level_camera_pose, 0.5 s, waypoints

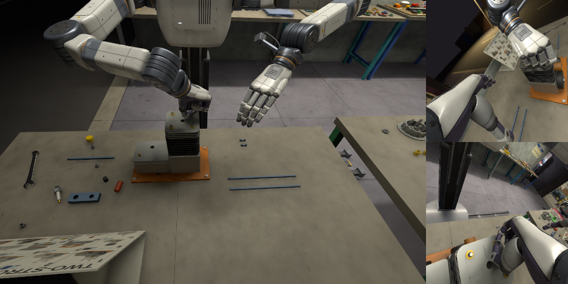R -43 410 510, 0 100 0, 67 0 74, 1, tips 18 35 106, 19 57 109, 6 44 63, -10 42 57, -22 41 51. L 133 353 460, -11 98 -13, 64 18 75, 96, tips 15 19 119, 21 -112 121, 4 -112 122, -12 -113 118, -28 -111 98. Base. Camera 626, 3 72 69, 100 -5 0
R489603378500600500567500574001t500500500i500500500m500500500r500500500l500500500 L533588365489598487564518575096t500500500i500500500m500500500r500500500l500500500 B500500500

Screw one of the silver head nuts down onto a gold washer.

R489603377500600500598500519000t503521487i504479484m500501499r499500500
